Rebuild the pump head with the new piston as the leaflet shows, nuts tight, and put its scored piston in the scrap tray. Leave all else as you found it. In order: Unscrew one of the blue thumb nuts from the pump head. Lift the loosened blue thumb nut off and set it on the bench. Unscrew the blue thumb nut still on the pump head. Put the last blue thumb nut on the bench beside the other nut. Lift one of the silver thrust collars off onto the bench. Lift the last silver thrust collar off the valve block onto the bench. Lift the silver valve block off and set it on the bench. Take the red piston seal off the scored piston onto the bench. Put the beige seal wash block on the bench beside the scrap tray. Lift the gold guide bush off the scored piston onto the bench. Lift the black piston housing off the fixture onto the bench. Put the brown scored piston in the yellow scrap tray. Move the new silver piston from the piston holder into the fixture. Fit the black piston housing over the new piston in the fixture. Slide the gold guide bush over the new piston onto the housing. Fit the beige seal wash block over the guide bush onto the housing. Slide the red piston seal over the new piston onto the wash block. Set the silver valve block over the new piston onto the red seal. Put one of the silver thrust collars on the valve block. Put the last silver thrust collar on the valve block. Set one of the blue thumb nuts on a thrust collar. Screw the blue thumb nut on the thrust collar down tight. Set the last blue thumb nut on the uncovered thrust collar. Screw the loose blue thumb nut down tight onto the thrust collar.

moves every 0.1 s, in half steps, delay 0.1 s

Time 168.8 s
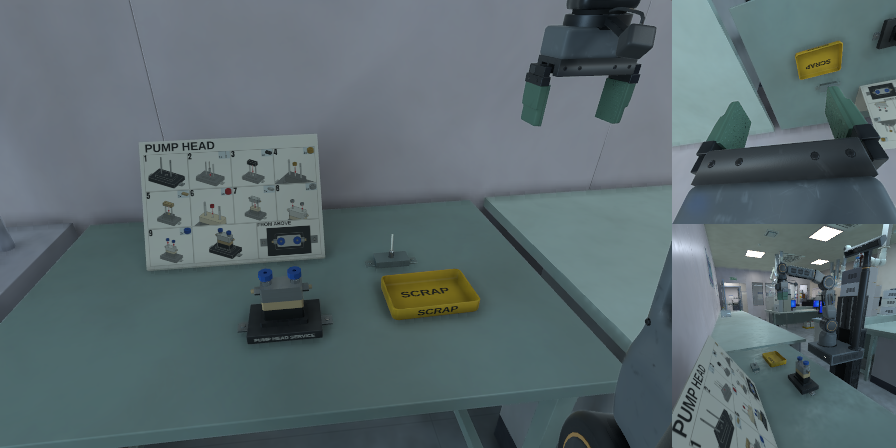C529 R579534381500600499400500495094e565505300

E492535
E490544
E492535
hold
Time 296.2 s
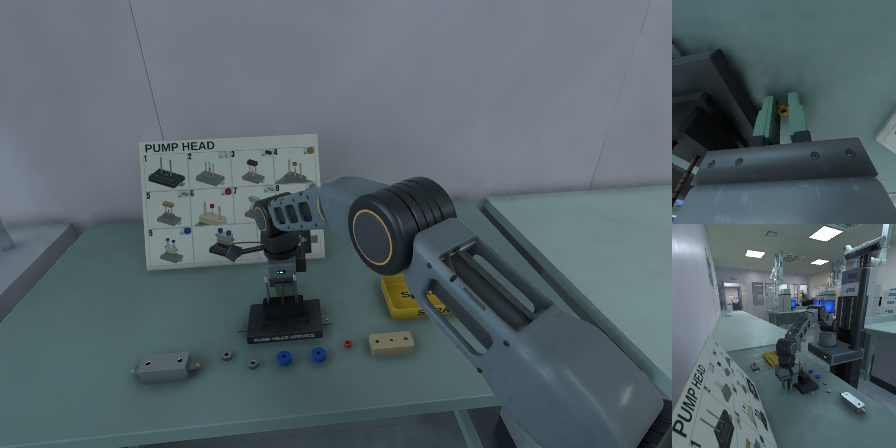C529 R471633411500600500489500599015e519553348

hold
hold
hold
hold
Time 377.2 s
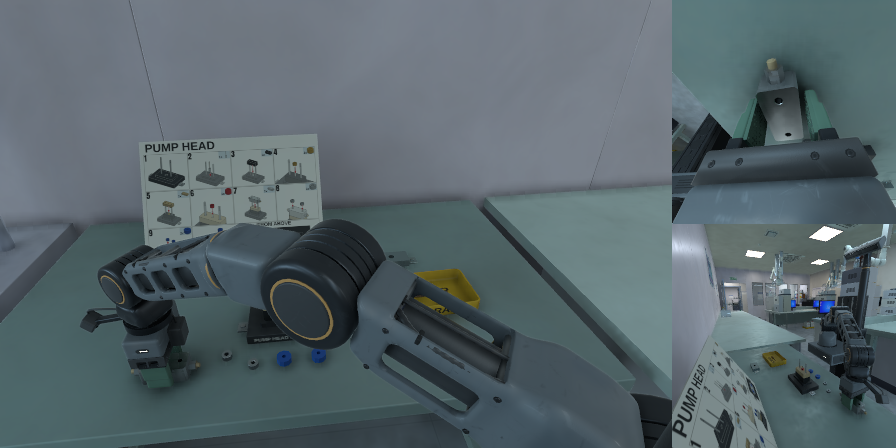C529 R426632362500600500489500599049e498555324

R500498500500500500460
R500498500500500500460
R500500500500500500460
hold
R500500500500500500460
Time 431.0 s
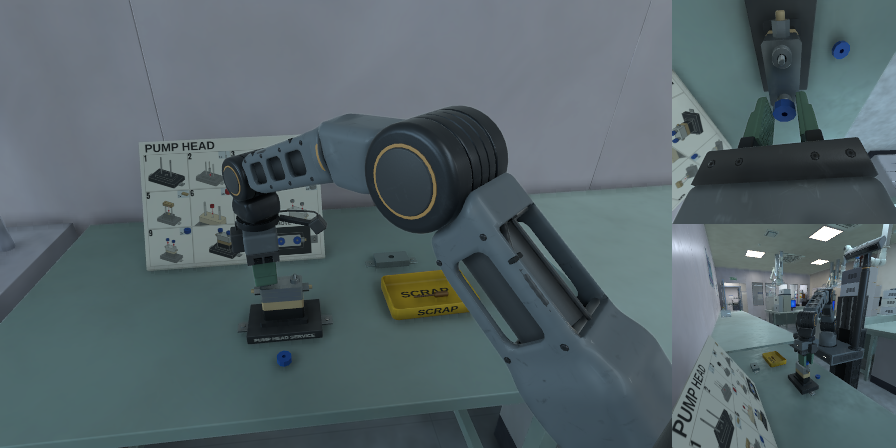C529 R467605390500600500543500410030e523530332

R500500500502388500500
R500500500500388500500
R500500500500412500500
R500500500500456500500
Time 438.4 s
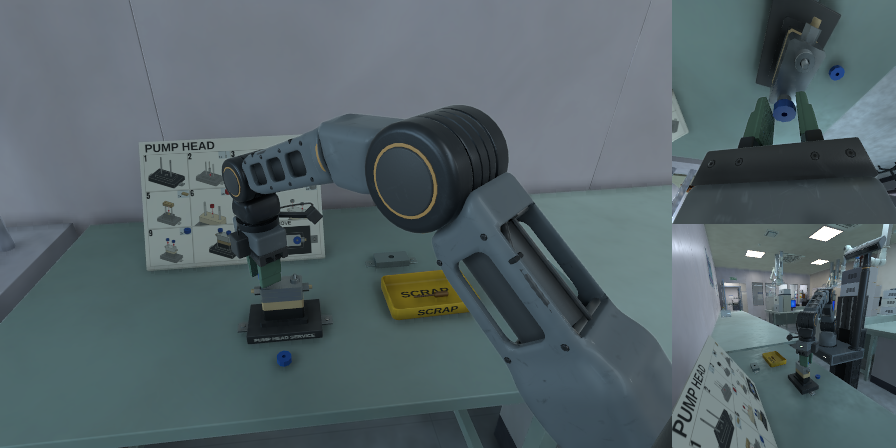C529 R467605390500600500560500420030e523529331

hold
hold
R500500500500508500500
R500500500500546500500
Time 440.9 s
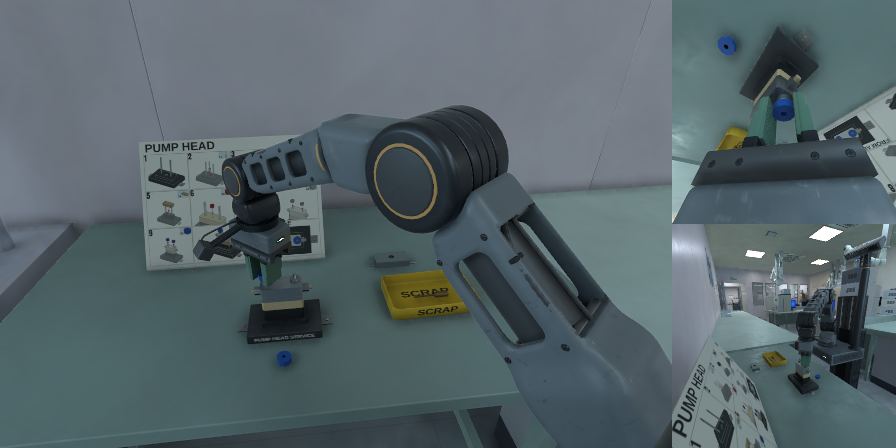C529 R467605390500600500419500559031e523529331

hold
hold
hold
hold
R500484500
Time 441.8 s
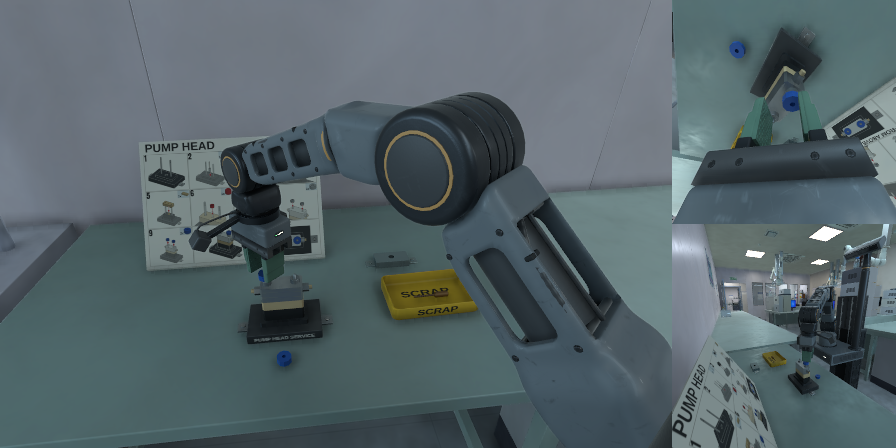C529 R469599384500600500431500573037e527523326

R530536423500554500500
R524564435498554500500
R519580448498554500500
R512588467500554500500
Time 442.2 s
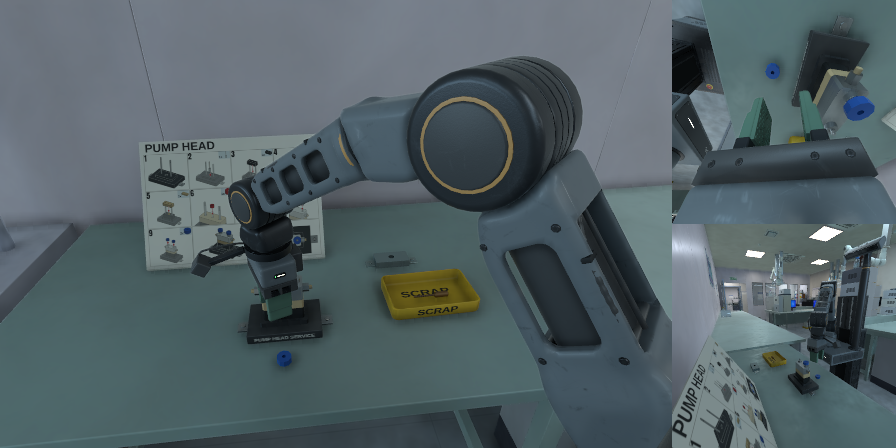C529 R475611369500600500466500594037e529518320

R506586485500550500500
R503566494500532500500
R502542498
R500518498
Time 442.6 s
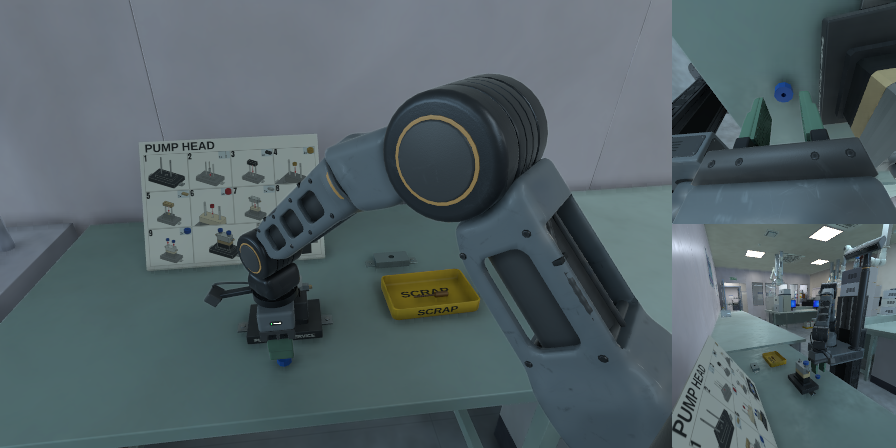C529 R476626367501600500489500599037e525522323

R500504500
hold
hold
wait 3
R500516502
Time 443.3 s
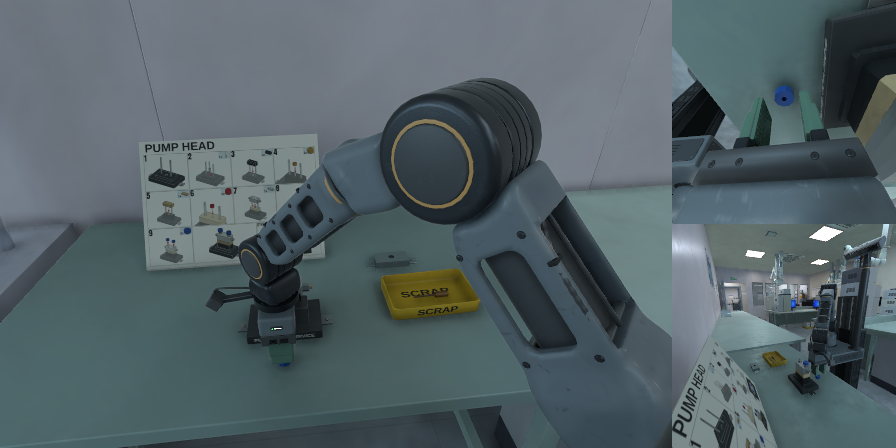C529 R476626367500600500489500599037e525522323

R500530502
R500534500
R502526500
R500514500
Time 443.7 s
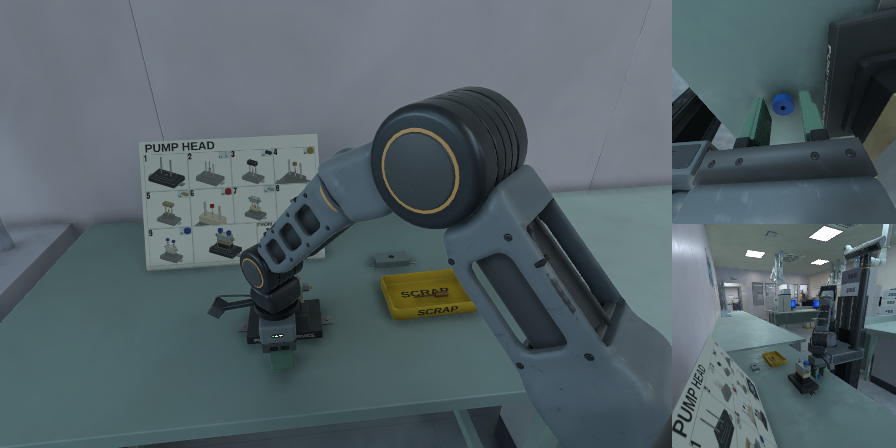C529 R476632367501600500489500599037e523525325

R500504500
hold
R500500500500500502463
hold
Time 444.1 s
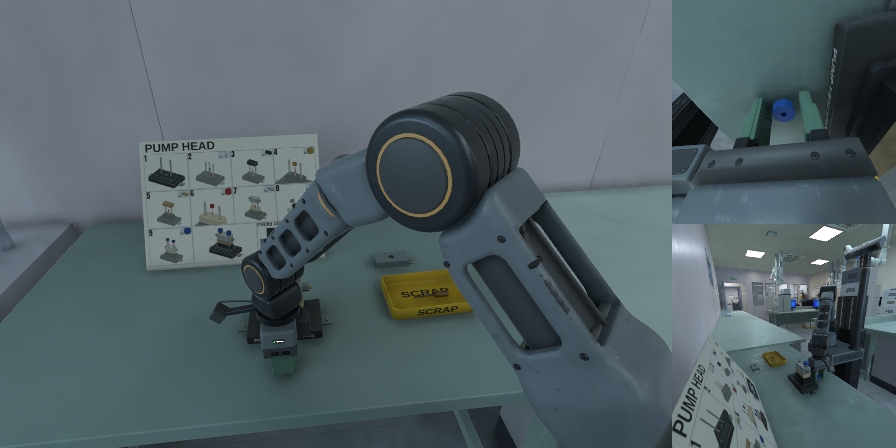C529 R476633367500600500489500599037e523525325

hold
hold
hold
hold
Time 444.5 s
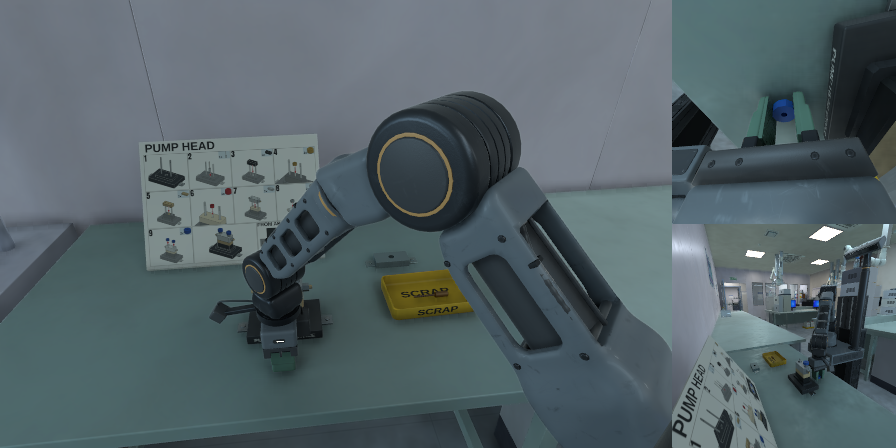C529 R476633367500600500489500599024e523525325

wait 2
R500466500
R500436500500494500500
R502436500500458500500
R502458500500418498500
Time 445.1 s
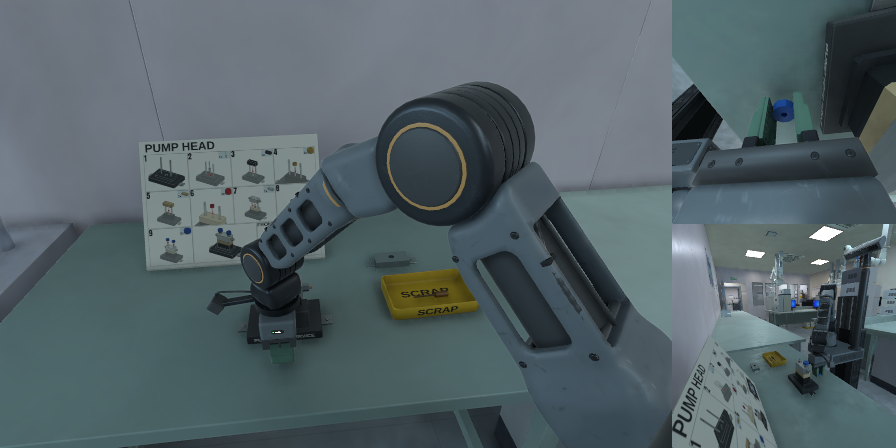C529 R476624367499600500484500599024e526521322

R500468504500398498500
R500468504500396500500
R501466506500396500500
R503468508500396500500
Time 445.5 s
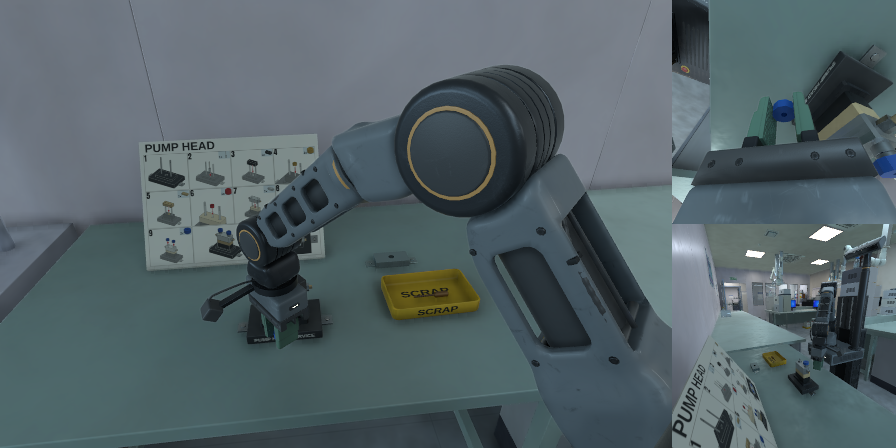C529 R476617368500600500421500561024e529519321

R503470510500394500500
R502470512500396500500
R502470514502396500500
R504472517502396500500
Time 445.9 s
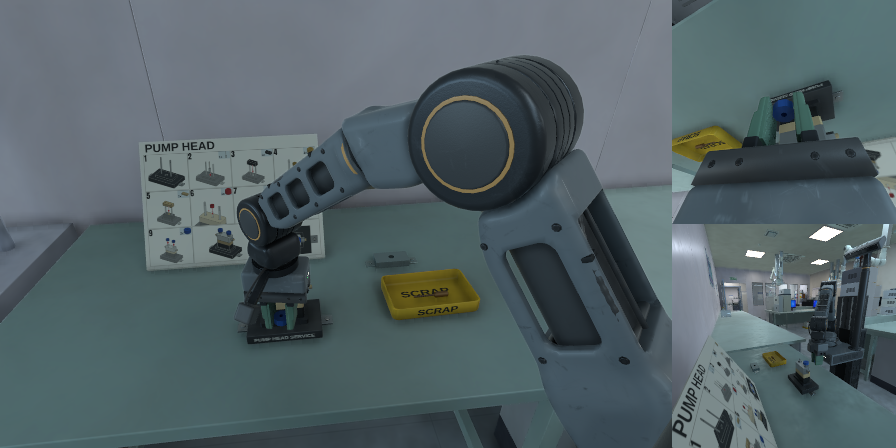C529 R476610370500600500401500488024e531518320

R503474521500396498500
R503474523500396498500
R503478523500396500500
R505480525502394500500
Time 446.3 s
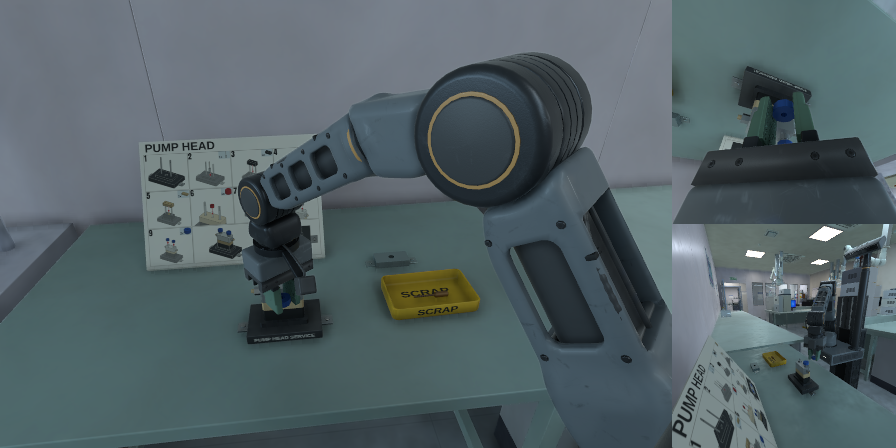C529 R477604375500600500438500422024e531518321

R505482527502394500500
R504484529500396500500
R506486531500396500500
R506490531502396500500
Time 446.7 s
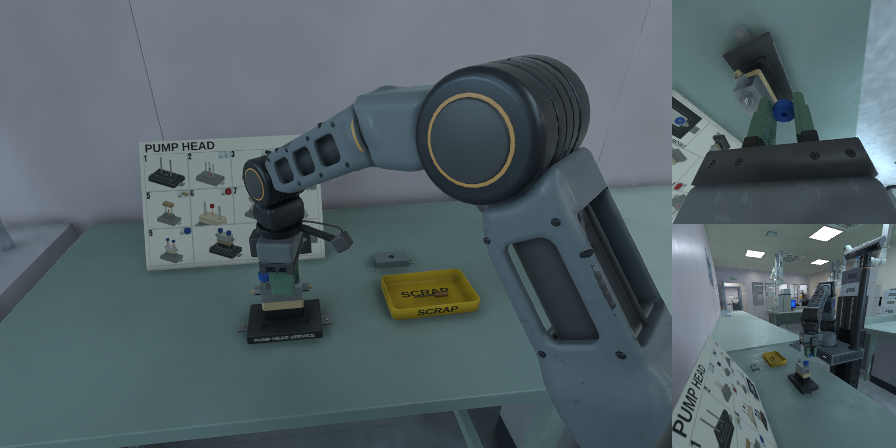C529 R478601381500600499511499401024e532519324

R504492531502394500500
R504494529502394498500
R505498527502396498500
R505500523500396500500
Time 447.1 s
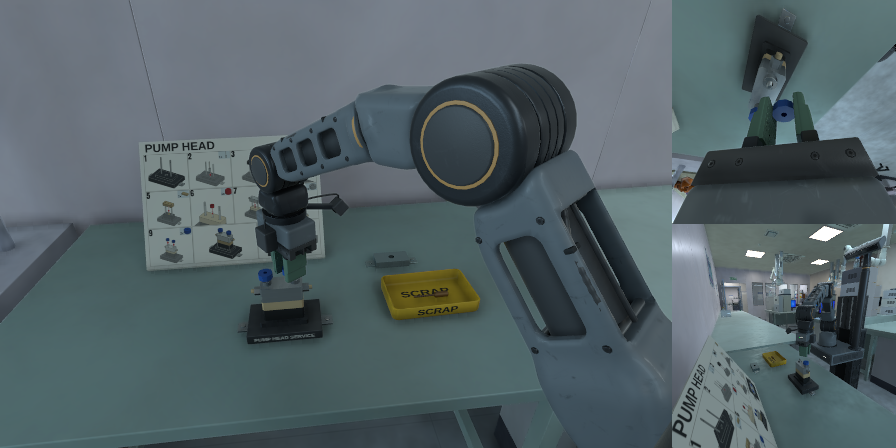C529 R479599387500600500578500438024e531521327

R504502519500396500500
R502502514502394500500
R501502510502394500500
R501504506500404500500
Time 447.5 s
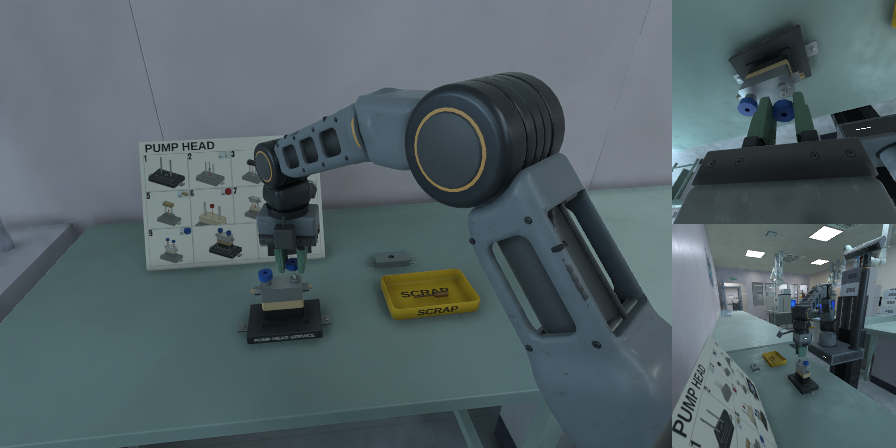C529 R480600391500600500599500512024e531522329

R502504502500440500500
R500502500500478500500
R500500500500496500500
hold
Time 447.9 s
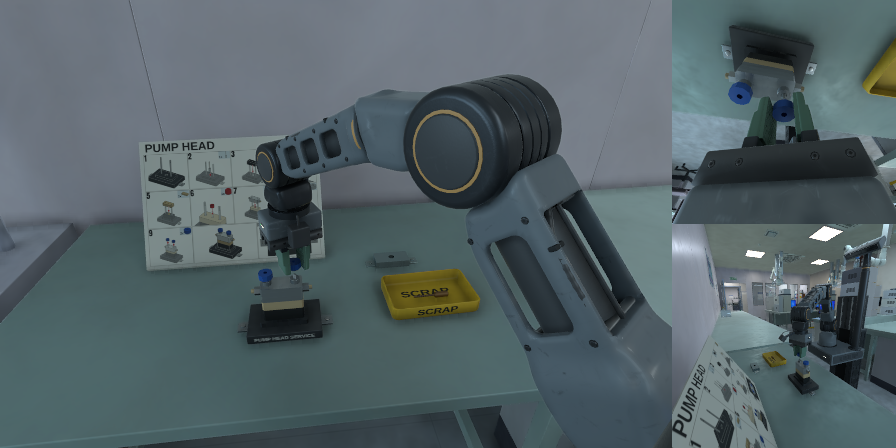C529 R480600392500600500588500547024e531523329

hold
R500506500
R500516500
R500520500
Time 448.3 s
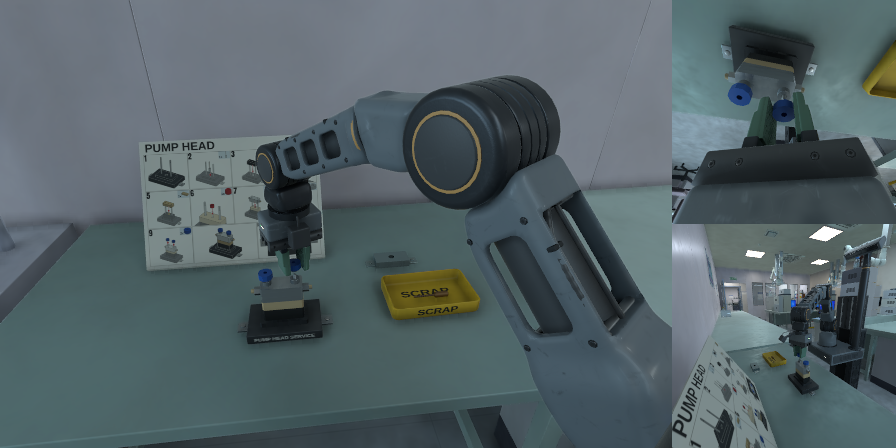C529 R480602392500600500588500547024e530523329

R500518500500506500500
R500510500500546500500
R500504500500588500500
R500502500500608500500
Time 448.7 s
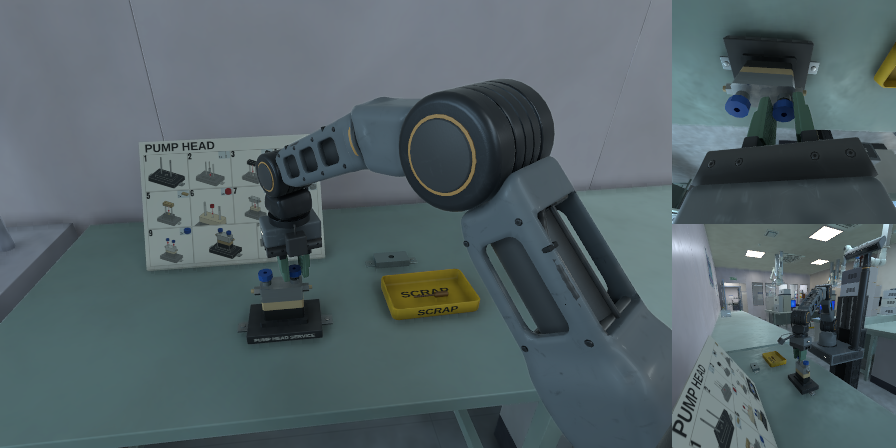C529 R480604392500600500599500516024e530524330

R500502500500612500500
R500502500500612502500
R500502500500612502500
R500502500500612502500
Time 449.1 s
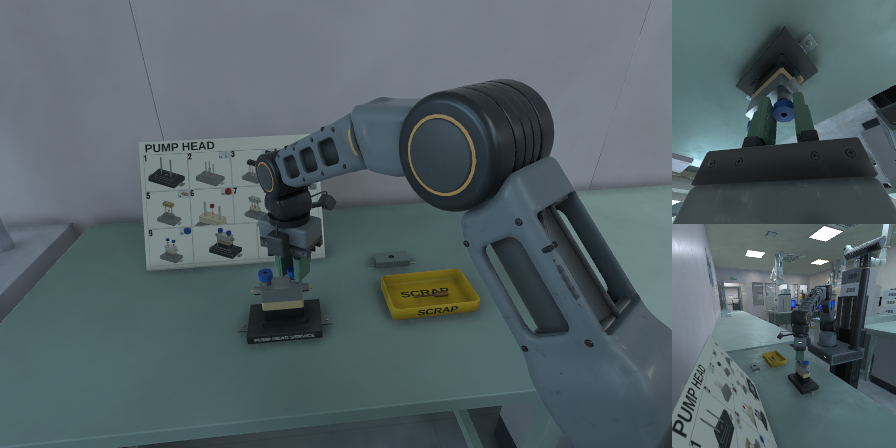C529 R480604392501600500578500437024e530524330

R500502500500612502500
R500502500500612502500
R500502500500612502500
R500502500500612502500
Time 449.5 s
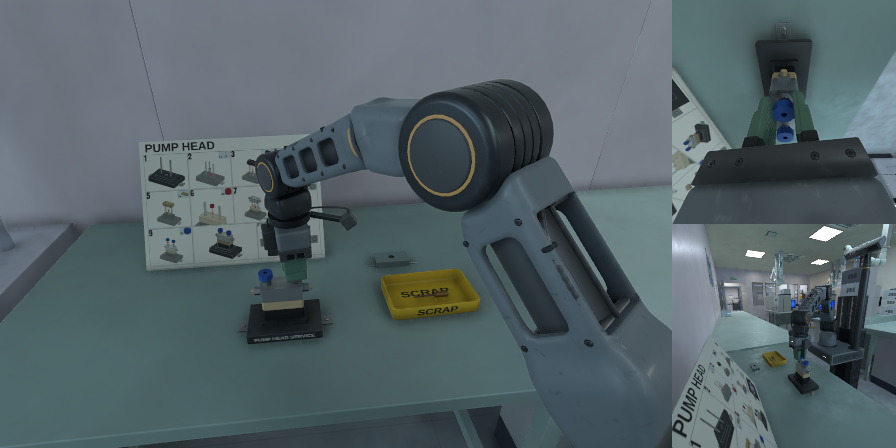C529 R480604392501600500505500400024e530524330

R500502500500612502500
R500502500500612502500
R500502500500612502500
R500502500500612502500
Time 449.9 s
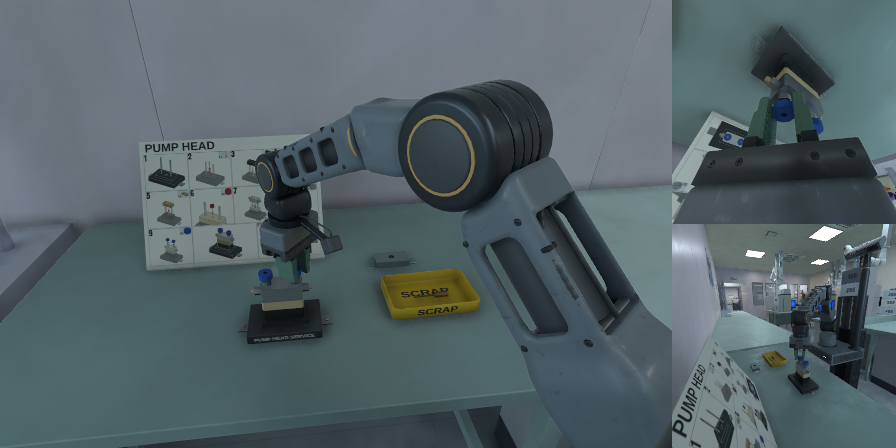C529 R480604392501600500429501429024e530524330

R500502502500612502500
R500502502500612502500
R500502502500614502500
R500502502502612502500
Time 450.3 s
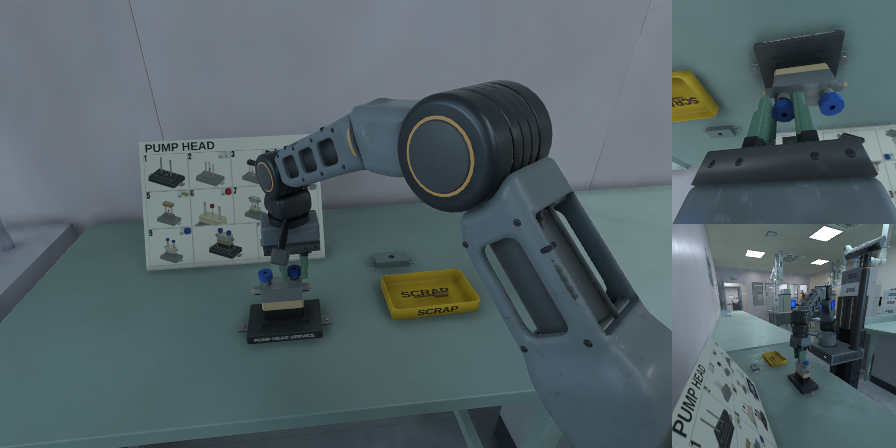C529 R480604392501600499400501506024e530524330

R500502500502612502500
R500502500500612502500
R500502500500612502500
R500502500500612502500
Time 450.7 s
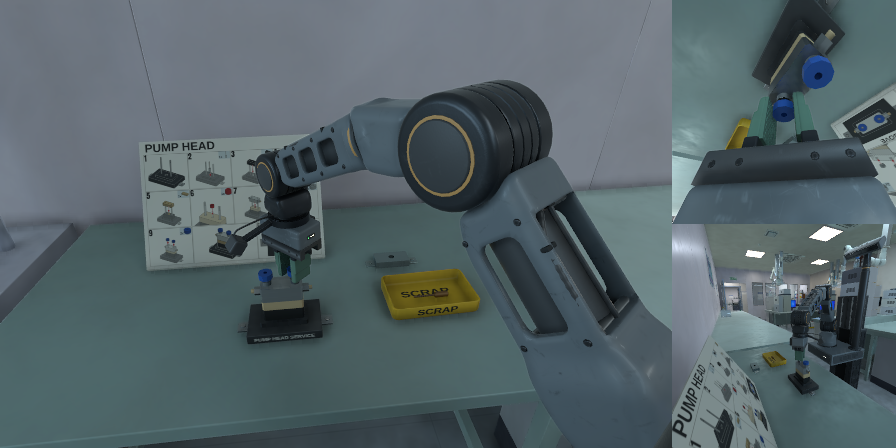C529 R480604392501600500437501578024e530524330

R500502500500612502500
R500502500500612502500
R500502500500612502500
R500502500500612500500
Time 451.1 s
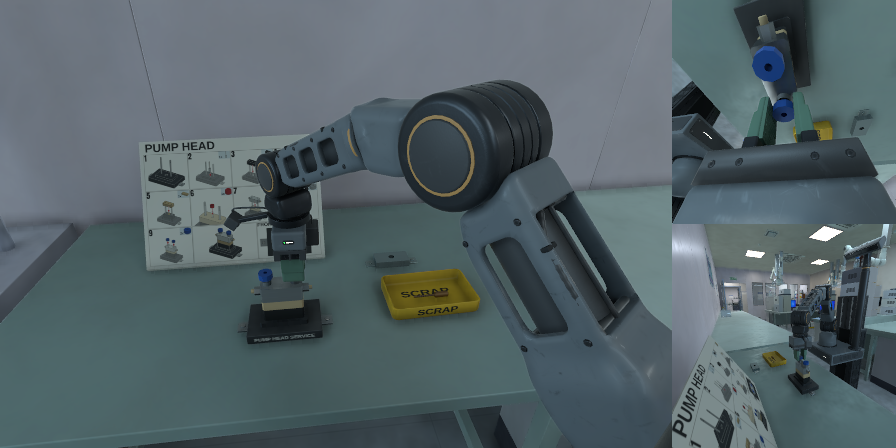C529 R480604392500600500516500599024e530524330

R502502500500604500500
R500502500500566500500
R500502500500524500500
hold
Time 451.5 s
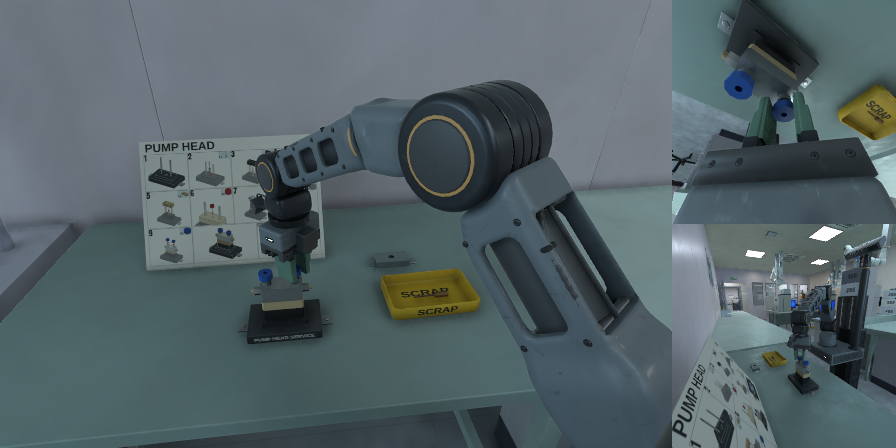C529 R480604392500600500562500579024e530524330

hold
R500502500500498500510
R500502500500498500506
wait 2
R500500500500492500500
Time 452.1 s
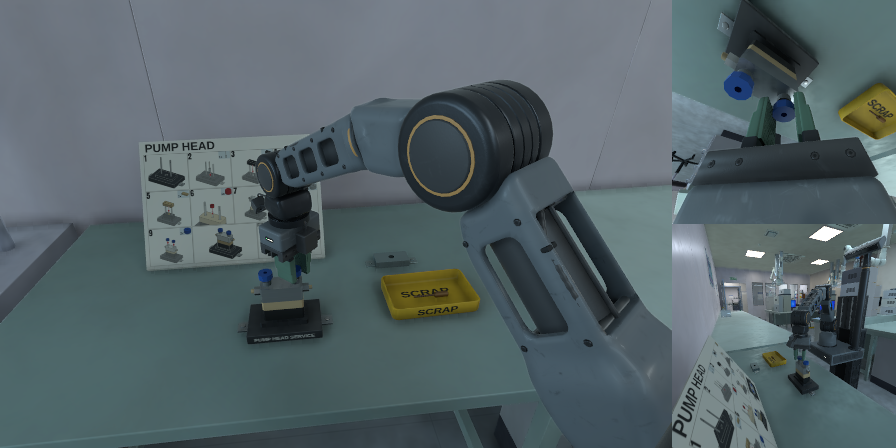C529 R480605392500600500562500579030e530524330

R502498500500454500500
R500498500502412500500
R500500500502392500500
R500500500500388500500
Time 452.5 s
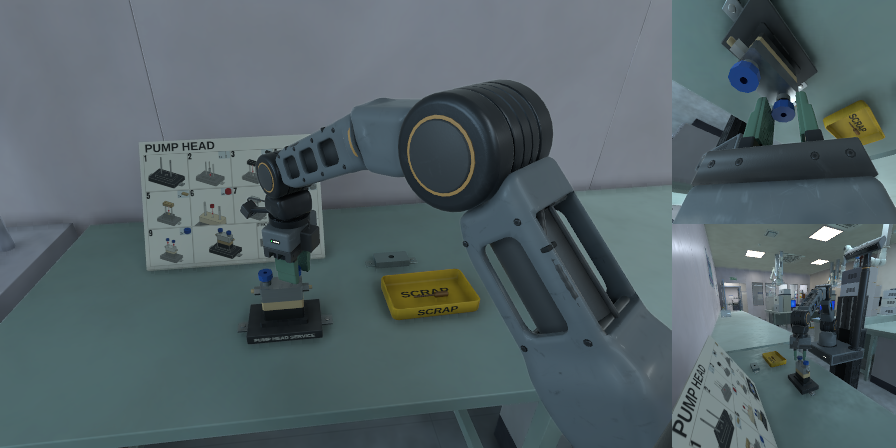C529 R480604392500600500522500597030e530524330

R500498500500388500500
R500498500500388500500
R500500500500388500500
R500500500500388500500
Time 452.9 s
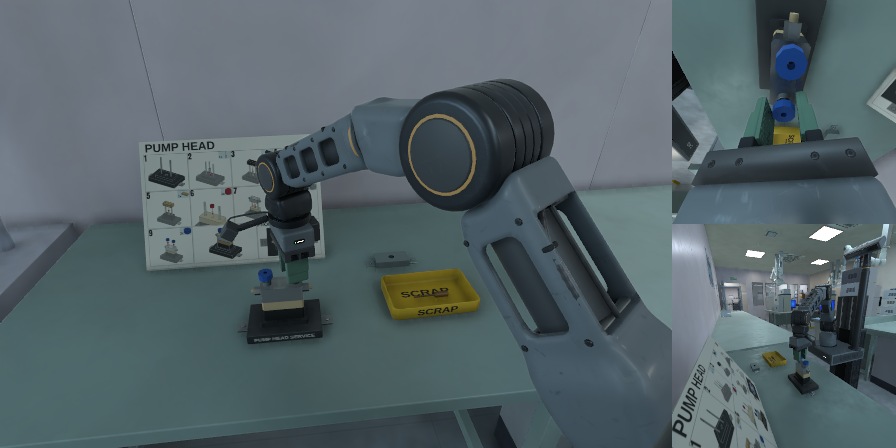C529 R480604392500600500442500582030e530524330

R502500500500388500500
R502500500502388500500
R500500500502388500500
R500498500500388498500
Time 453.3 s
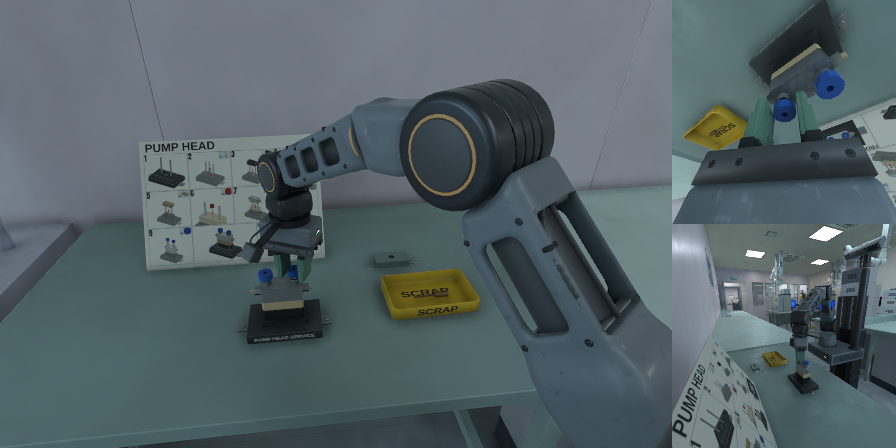C529 R480604392500600500401500512030e530524330

R500498500500388498500
R500500500500388500500
R500502500500388500500
R500500500502388500500
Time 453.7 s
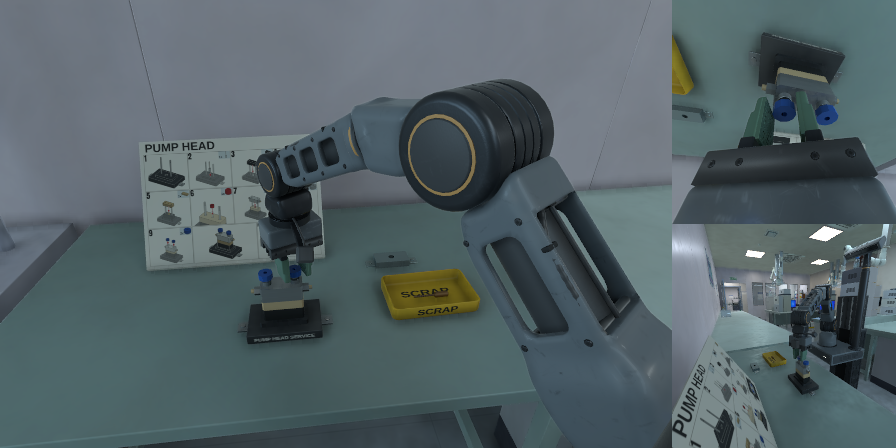C529 R480604392500600500425500434030e530524330

R500500500502388500500
R500500500500388500500
R500500500500388498500
R500500500500388498500
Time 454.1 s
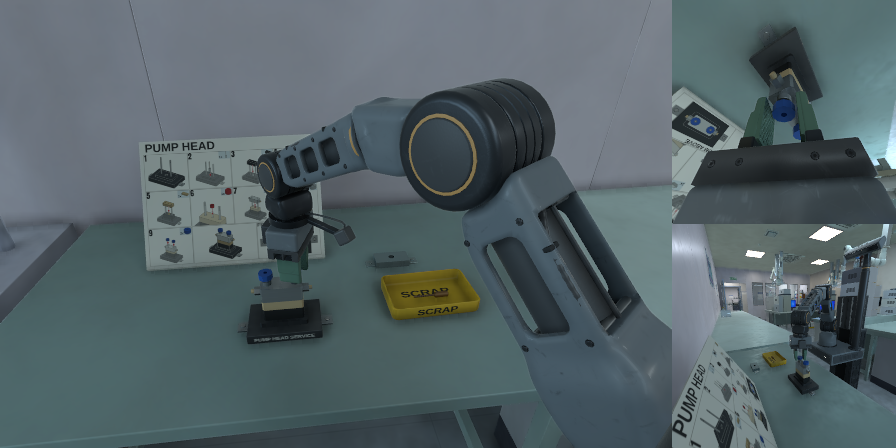C529 R480604392500600500499500400030e530524330

R500500500500388500500
R500500500500388500500
R500500500502388500500
R500500500502396500500
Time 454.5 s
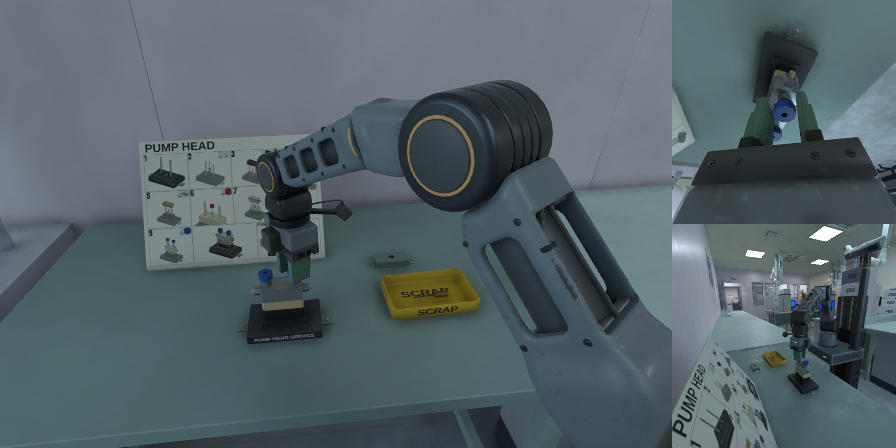C529 R480604392500600500573500432030e530524330

R502500500500434500500
hold
hold
R500500500500500500470
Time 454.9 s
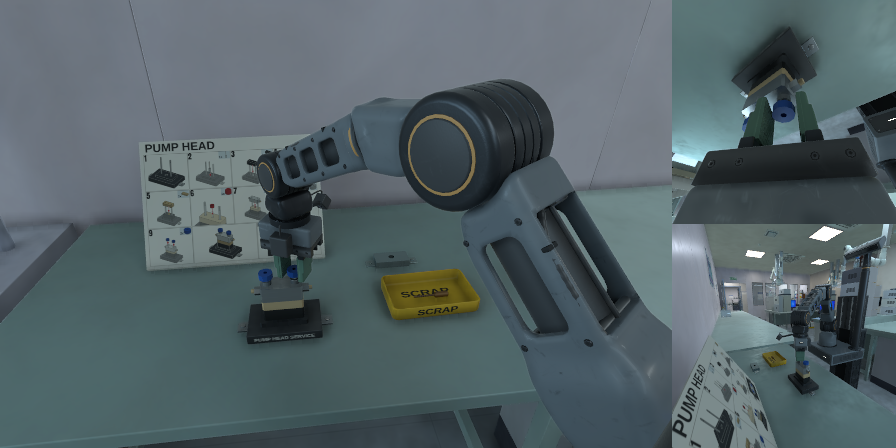C529 R480604392500600500594500466030e530524330

hold
hold
hold
hold
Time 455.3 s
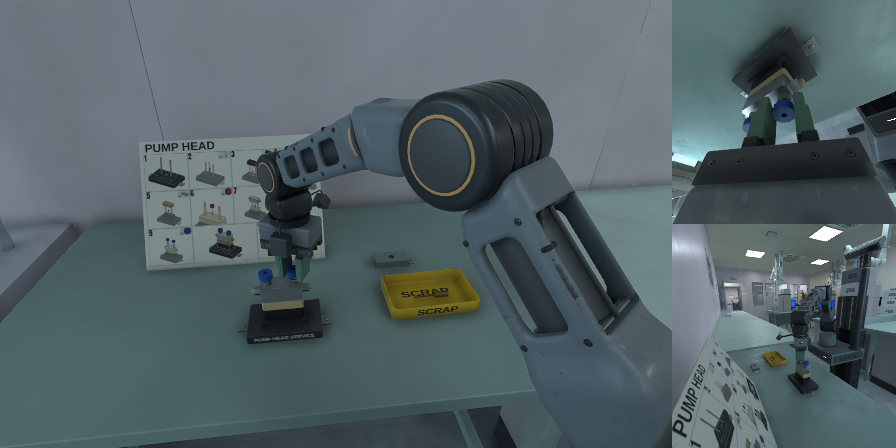C529 R480604392500600500594500466024e530524330

hold
R500498500500508500500
R500500500500544500500
R500500500500582500500
R500500500500600500500
